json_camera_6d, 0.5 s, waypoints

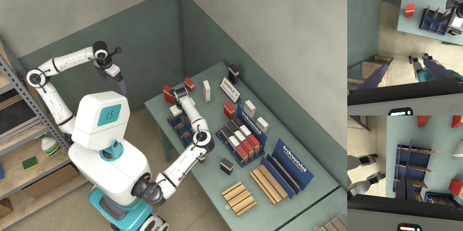R 59 34 1863, 8 53 84, 87 -45 19, 2. L -295 -147 1665, 8 53 84, 78 50 -39, 128. Base. Camera 1716, -8 -53 -84
{"right": {"position": [0.059, 0.034, 1.863], "rotation": [-0.479, -0.722, 0.499, 0.874, -0.447, 0.193], "gripper": 0.002}, "left": {"position": [-0.295, -0.147, 1.665], "rotation": [0.624, -0.688, 0.370, 0.777, 0.497, -0.387], "gripper": 0.128}, "base": [0.000, 0.000, 0.000]}

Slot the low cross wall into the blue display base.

{"right": {"position": [0.063, 0.055, 1.898], "rotation": [-0.480, -0.724, 0.496, 0.873, -0.448, 0.191], "gripper": 0.000}, "left": {"position": [-0.295, -0.147, 1.664], "rotation": [0.624, -0.688, 0.371, 0.777, 0.497, -0.387], "gripper": 0.128}, "base": [0.000, 0.000, 0.000]}
